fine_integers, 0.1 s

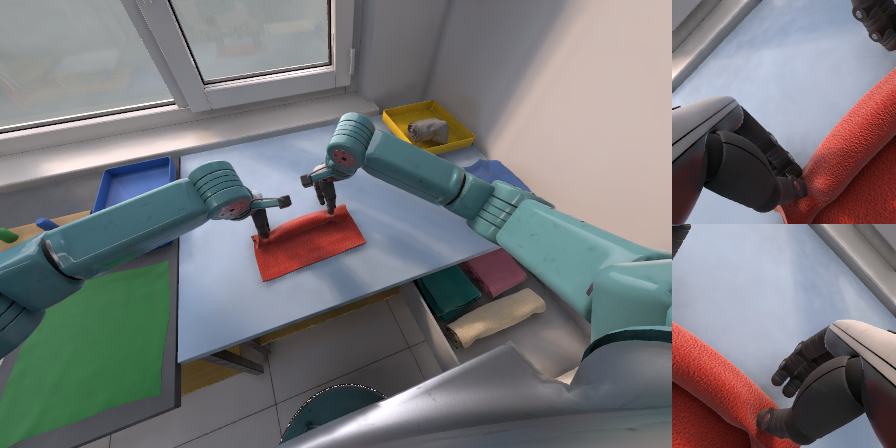R 573 -138 745, -22 4 -97, 97 6 -22, 26, tips 15 27 125, 21 68 125, 4 67 125. L 563 21 732, -18 -4 -98, -98 5 17, 0, tips 15 -34 125, 19 -49 125, 3 -49 125. Base. Head -20 54. Camera 202 -25 1205, 55 -20 -81, -34 -94 0
57267,-13833,74526,-20276,-21377,1894,2559,1526,2680,12460,2114,6811,12495,396,6667,12517,56254,2118,73192,20602,-21538,-1347,2,1462,-3392,12487,1856,-4923,12512,320,-4866,12504,0,0,0,-3507,9508

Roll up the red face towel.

57445,-13806,74836,-20126,-21211,2152,2418,1526,2780,12460,2035,6639,12543,375,6681,12514,56230,2198,72977,20614,-21538,-1386,0,1650,-5193,11904,1934,-3694,11992,437,-4397,12262,1,-1,-4,-3502,9505
